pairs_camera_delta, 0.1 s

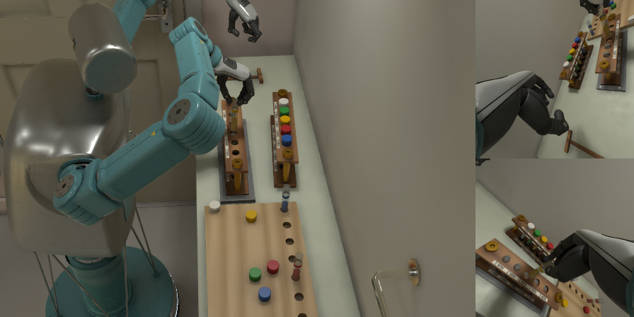R -8 -152 1321, 0 71 71, 100 -5 5, 10, tips 15 35 124, 22 61 125, 4 59 124. L 18 -353 1539, -1 70 72, -81 -43 41, 19, tips 17 -23 106, 17 -71 107, 6 -43 75. Base. Camera 1066, 0 -70 -72

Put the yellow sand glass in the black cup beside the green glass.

R: position x=+0 y=+3 z=+4 rotation rx=+0.2 ry=-0.1 rz=+0.0 grip=-10 thumb thumb_x=+3 thumb_y=+13 thumb_z=-4 index index_x=-1 index_y=-11 index_z=-4 middle middle_x=+0 middle_y=-2 middle_z=-1 | L: position x=+0 y=+0 z=+0 grip=-1 thumb thumb_x=+1 thumb_y=+0 thumb_z=+0 index index_x=+0 index_y=+0 index_z=+0 middle middle_x=+0 middle_y=+0 middle_z=+0 | base forward=+0 left=+0 turn_left=+0.0
